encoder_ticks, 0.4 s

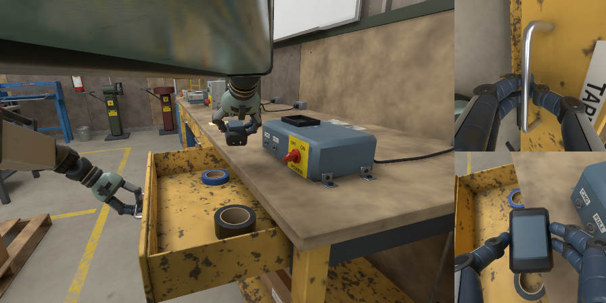R joints -19 88 133 17 -47 69, 709 110 273, 55 41 -72, 56 -83 -5, 49, tips 0 -33 145, 12 32 146, -12 32 146. L joints 39 64 147 48 -68 74, 562 370 41, 49 -50 -72, 51 -51 69, 0, tips 0 0 143, 12 -3 144, -12 -3 144. Torso joints 680. Camera 143 -184 418, 82 47 -32, 49 -87 -4
1833,3048,133,2241,1516,2835,49,0,-33,145,12,32,146,-12,32,146,2494,2771,147,2598,1276,2894,0,0,0,143,12,-3,144,-12,-3,144,680

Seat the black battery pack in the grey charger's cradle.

2000,3088,127,2471,1435,2508,34,0,-2,134,12,7,139,-12,7,139,2495,2773,146,2596,1275,2895,0,0,-23,127,12,14,135,-12,14,135,680
